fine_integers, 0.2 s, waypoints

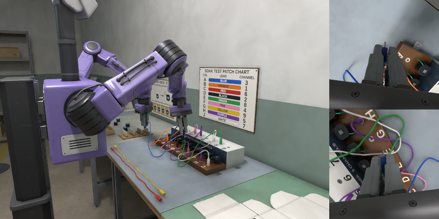R 518 -20 155, 8 -14 -99, -95 29 -12, 10. L 439 262 135, 8 15 -99, 93 36 13, 10. Base. Camera -32 -890 462, 45 87 -20, 89 -46 -1
51751,-2029,15523,18440,-25091,2605,985,43874,26159,13484,-17546,-25719,-2582,986,0,0,0

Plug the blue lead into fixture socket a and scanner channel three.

56106,2850,17418,18530,-26975,823,9,47067,25889,13604,-17521,-27661,-862,0,2,0,0
